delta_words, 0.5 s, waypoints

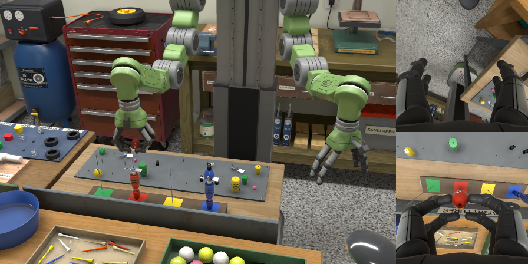R -210 677 1075, 0 100 1, 99 0 -13, 24, tips 18 -22 131, 18 18 131, -18 13 130, -18 -12 130. L 393 709 985, 1 100 0, -95 1 -31, 126, tips 18 74 147, 18 -74 147, -18 -74 147, -18 74 147. Base. Camera 871, -1 50 87, 100 2 0

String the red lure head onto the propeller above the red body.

R left 12 down 12 near 36 cw 11 close 16t500505498i499492497m500496498r500504498 L right 0 B500500500
